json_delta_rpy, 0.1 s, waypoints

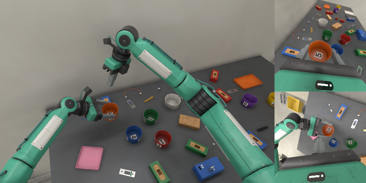R 715 -23 315, 1 37 -93, 47 -82 -32, 0. L 720 -8 141, 0 -86 -51, -100 0 0, 77. Camera 165 141 853, 61 -33 -72, -44 -90 4

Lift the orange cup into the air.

{"right": {"position": {"x": -0.5, "y": 0.1, "z": 0.3}, "rotation": {"roll": 0.1, "pitch": -0.3, "yaw": -0.2}, "grip": 0.17}, "left": {"position": {"x": -0.4, "y": 0.3, "z": 0.4}, "rotation": {"roll": 0.3, "pitch": -0.1, "yaw": -0.1}, "grip": 0.60}}
